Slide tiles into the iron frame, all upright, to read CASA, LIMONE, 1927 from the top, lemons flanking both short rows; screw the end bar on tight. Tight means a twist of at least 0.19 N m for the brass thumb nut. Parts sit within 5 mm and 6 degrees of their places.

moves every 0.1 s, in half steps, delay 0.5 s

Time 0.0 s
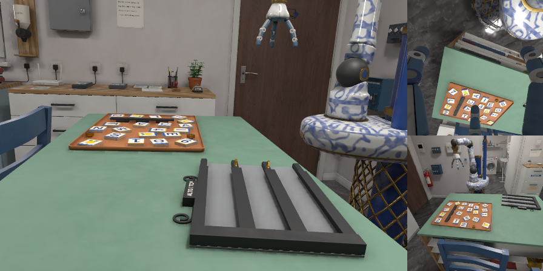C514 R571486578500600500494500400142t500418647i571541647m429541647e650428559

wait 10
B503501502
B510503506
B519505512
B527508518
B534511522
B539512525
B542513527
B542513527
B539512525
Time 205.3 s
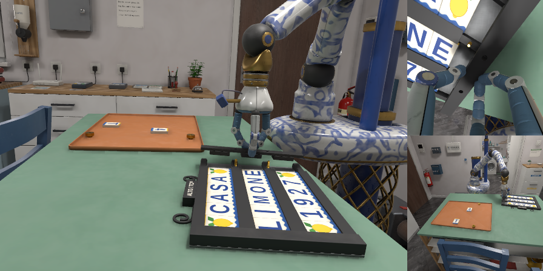C514 R531554432500600493504507600017t500476646i505512642m495512641e590452474

R500502500
R500504500
R500506500
R500510502
R500512502
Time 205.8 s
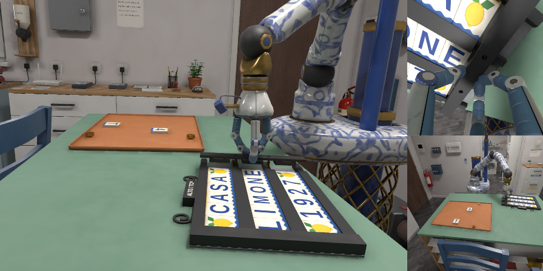C514 R530556426503600495503505600017t500476646i505512642m495512641e588456471

R500506502
hold
hold
hold
R500500500t500519492i487488490m513489490
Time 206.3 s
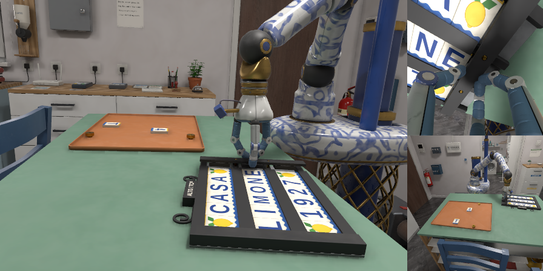C514 R530559426503600494503506600017t500476646i505512642m495512641e587457470

Rt500499500i499500500m501500500
Ri501500500m499500500
Rt500498500i501501500m499501500
Rt500498500i502501500m499501500
Rt500498500i502501500m498501500
Rt500492499i512504502m488504502
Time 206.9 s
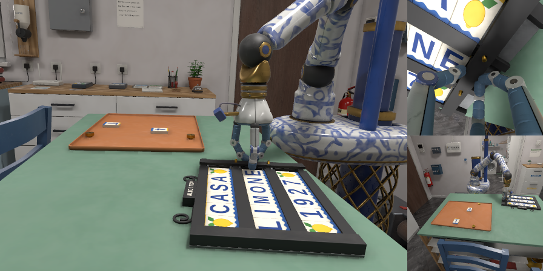C514 R530560426503600494503506600017t500476646i505512642m495512641e587458470

Rt500491499i515503503m485503503
Rt500493500i515502504m485502504
Rt500500501i510501503m490501503
R500494500t500504501i506500502m494500502
R500486500t500504500i504500501
R500478500i503500500m498500500
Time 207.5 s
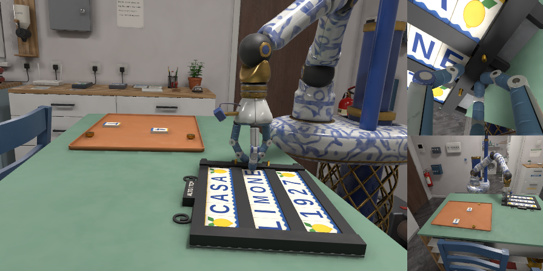C514 R530560426503600494503506600025t500471647i510513643m490513642e587458470

R500468500
R500470500
hold
hold
hold
